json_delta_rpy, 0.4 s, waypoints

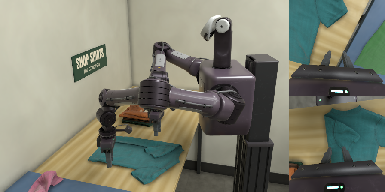R 334 -117 877, 0 0 -100, 26 96 0, 35. L 528 159 883, 0 0 -100, -3 100 0, 37. Base. Camera 298 1147 1539, 7 -94 -35, -100 -6 -4

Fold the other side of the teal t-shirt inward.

{"right": {"position": {"x": -3.7, "y": -7.7, "z": -0.2}, "rotation": {"roll": 0.0, "pitch": 0.1, "yaw": -1.9}}, "left": {"position": {"x": -0.3, "y": 0.0, "z": 0.0}}, "base": {"forward": 0.2, "left": -3.1, "turn_left": 1.8}}
